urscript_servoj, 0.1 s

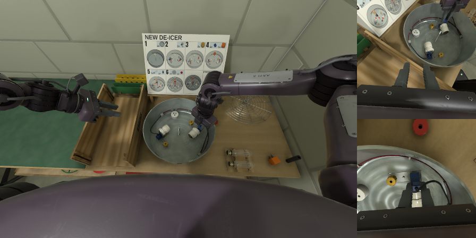R joints 89 27 -114 98 -66 -4 26, 446 -101 74, 0 0 -100, -72 -69 0, 16. L joints 115 99 -116 128 -56 16 -116, 410 259 250, 32 -56 -76, -87 -50 0, 28. Torso joints 847. Base. Camera 123 4 682, 51 2 -86, 3 -100 0
servoj([1.5605, 0.4690, -1.9910, 1.7023, -1.1488, -0.0649, 0.4572]) # right
rq_move(218) # right
servoj([2.0120, 1.7321, -2.0287, 2.2352, -0.9748, 0.2783, -2.0313]) # left
rq_move(191) # left
set_torso([0.847])
set_base([0.000, 0.000, 0.0000])

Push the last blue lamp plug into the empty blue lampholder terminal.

servoj([1.5530, 0.4631, -1.9937, 1.6903, -1.1431, -0.0674, 0.4513]) # right
rq_move(255) # right
servoj([2.0121, 1.7307, -2.0284, 2.2345, -0.9745, 0.2786, -2.0305]) # left
set_base([0.000, 0.000, 0.0001])
